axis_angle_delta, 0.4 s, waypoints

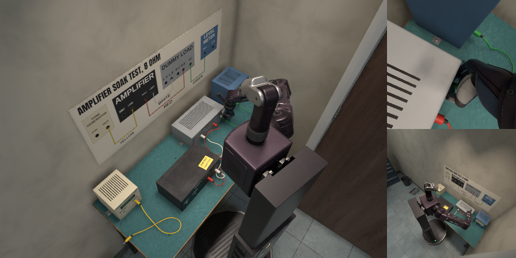R 490 -284 40, 12 57 -82, 10 -82 -56, 2, tips 11 30 89, 15 50 93, 6 38 53, -9 36 47, -18 35 43. Base. Camera -247 457 1234, 51 -37 -78, -60 -80 -2

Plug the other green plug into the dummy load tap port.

position: -0.4 0.0 0.3; rotation: 0.16 0.27 0.95 0.3; gripper: 1.3; thumb: 0.2 -0.7 0.1; index: -0.1 0.8 -0.1; middle: 0.0 0.0 0.6; ring: 0.0 -0.1 0.5; little: 0.0 -0.1 0.3
